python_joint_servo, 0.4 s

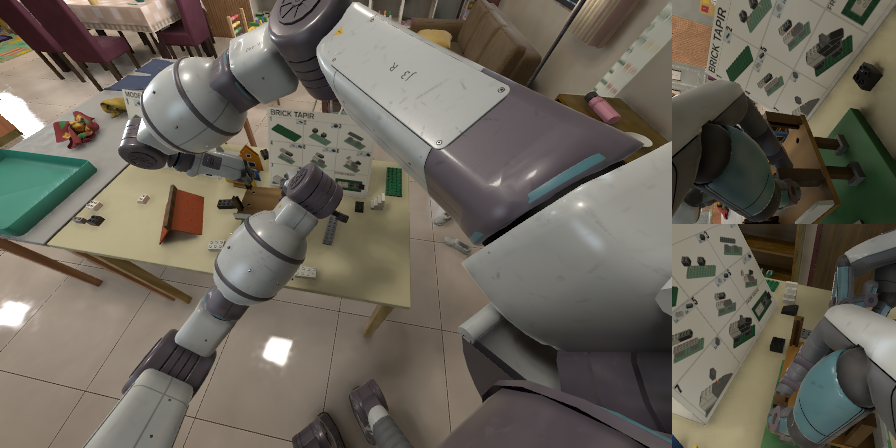R joints 121 5 -122 71 93 -105 -159, 783 -50 155, 34 -27 -90, -64 -77 -1, 2, tips 22 40 153, 24 70 155, 9 56 78. L joints 61 6 -61 113 -15 -104 12, 634 -116 153, 36 50 -79, -85 52 -5, 0, tips 23 -43 153, 25 -72 155, 9 -56 78. Torso joints 463. Base. Head -30 55. Camera 188 -37 651, 50 -29 -82, -50 -87 0
right.servo_j([2.110, 0.080, -2.124, 1.246, 1.631, -1.825, -2.772])
right.gripper.move(0.002)
right.move_thumb(0.022, 0.040, 0.153)
right.move_index(0.024, 0.070, 0.155)
right.move_middle(0.009, 0.056, 0.078)
left.servo_j([1.066, 0.100, -1.063, 1.980, -0.259, -1.815, 0.201])
left.gripper.move(0.000)
left.move_thumb(0.023, -0.043, 0.153)
left.move_index(0.025, -0.072, 0.155)
left.move_middle(0.009, -0.056, 0.078)
torso.move(0.463)
base.move(0.000, 0.000, 0.000)
head.move(-0.525, 0.959)

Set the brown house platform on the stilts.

right.servo_j([2.108, 0.082, -2.124, 1.250, 1.628, -1.820, -2.767])
right.gripper.move(0.000)
right.move_thumb(0.022, 0.056, 0.148)
right.move_index(0.026, 0.056, 0.150)
left.servo_j([1.065, 0.101, -1.065, 1.977, -0.262, -1.812, 0.201])
left.move_thumb(0.025, -0.059, 0.148)
left.move_index(0.026, -0.059, 0.149)
